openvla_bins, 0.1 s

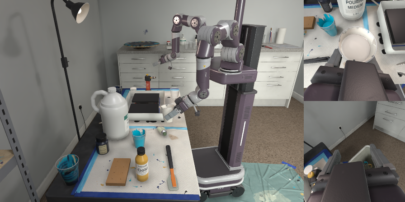R 52 -345 1850, -65 20 73, 66 -32 68, 86. L 91 79 1109, -75 57 33, 22 -26 94, 61. Base. Camera 648, -2 -91 -41

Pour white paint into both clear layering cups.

128 128 128 128 128 128 234 135 118 144 127 143 134 161 128 128 128
